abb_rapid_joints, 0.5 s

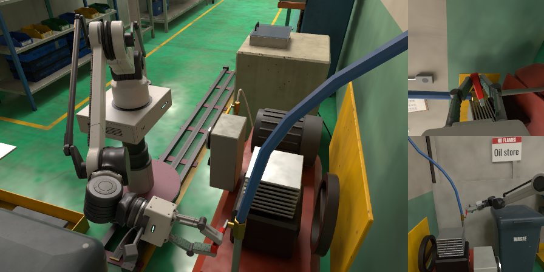R joints 62 59 116 73 67 -10, 671 -732 984, 96 7 -27, -23 -31 -92, 20. Torso joints 224. Base. Camera 769 -1091 1518, -26 77 -58, 95 32 0
MoveAbsJ [61.8,58.8,116.2,73.1,67.2,-10.1], vmax, fine, tool0;
g_MoveTo 20.0;
Set_torso [223.9];
Set_base [0.0,0.0,0.0];

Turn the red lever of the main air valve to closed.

MoveAbsJ [60.9,59.0,117.6,64.6,63.1,15.4], vmax, fine, tool0;
g_MoveTo 8.9;
Set_base [0.0,0.1,0.0];
